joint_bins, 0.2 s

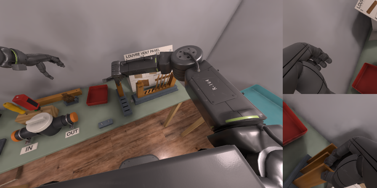R joints 94 6 -111 77 63 -55 72, 597 63 967, -3 -1 -100, 98 22 -3, 0, tips 13 33 104, 20 45 105, 5 45 105, -8 34 53, -18 33 48. L joints 62 68 -42 101 82 -66 2, 563 328 1141, 16 -8 -98, -89 42 -18, 66, tips 12 0 104, 18 -78 106, 3 -79 105, -11 -79 102, -23 -80 90. Torso joints 770. Base. Head -10 52. Camera 129 -11 1433, 60 -11 -79, -18 -98 0

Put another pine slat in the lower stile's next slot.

140 135 132 140 136 123 126 0 128 128 128 128 128 128 128 127 128 128 128 127 128 128 127 129 128 128 128 128 127 128 208 128 128 128 128 128 128 128 128 128 128 128 128 128 128 128 127 128 128 128 128 128
